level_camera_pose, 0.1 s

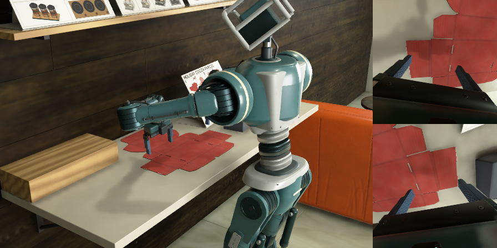R 126 730 2061, -2 100 -3, 58 3 81, 110. L -123 740 1766, 4 98 21, 73 -18 66, 110. Base. Camera 830, 0 34 94, 100 1 0
R531682765498600497558503581110 L469685691504598521573482566110 B500500500

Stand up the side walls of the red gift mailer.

R532682765 L469684689504599513566488574110
